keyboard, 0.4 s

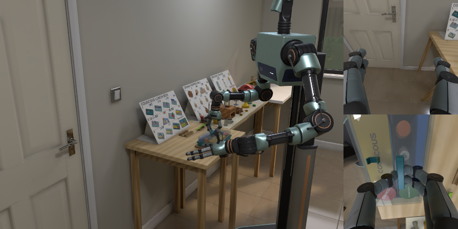R 264 725 1932, -5 100 3, -84 -6 53, 7, tips 0 -12 144, 12 12 146, -12 12 147. L 109 579 1296, -82 32 47, 51 4 86, 126, tips 0 75 145, 12 -74 147, -12 -74 147. Base. Camera 1661, 0 30 95, 100 1 0

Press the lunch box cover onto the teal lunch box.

R> f11 x7 L> d1
